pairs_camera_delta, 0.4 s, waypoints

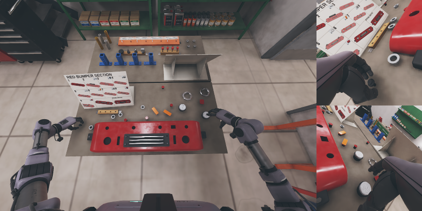R 390 102 746, -1 34 94, -57 -77 27, 96, tips 15 -12 123, 26 105 124, 5 106 125, -16 106 122, -40 102 103. L -619 153 849, 1 34 94, -48 82 -29, 31, tips 15 -24 124, 23 -70 125, 5 -70 125, -11 -40 66, -27 -38 59. Base. Head 0 69. Camera 875, 0 -36 -93

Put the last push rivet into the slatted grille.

R: thumb thumb_x=+0 thumb_y=+0 thumb_z=+0 index index_x=+0 index_y=+0 index_z=+0 middle middle_x=+0 middle_y=+0 middle_z=+0 ring ring_x=+0 ring_y=+0 ring_z=+0 | L: position x=-1 y=+0 z=+1 rotation rx=-0.1 ry=-0.2 rz=+0.0 grip=-9 thumb thumb_x=+0 thumb_y=-5 thumb_z=+0 index index_x=+0 index_y=+4 index_z=+0 middle middle_x=+0 middle_y=+5 middle_z=+0 ring ring_x=+0 ring_y=+0 ring_z=+0 little little_x=+0 little_y=+0 little_z=+0 | base forward=+0 left=+0 turn_left=+0.0
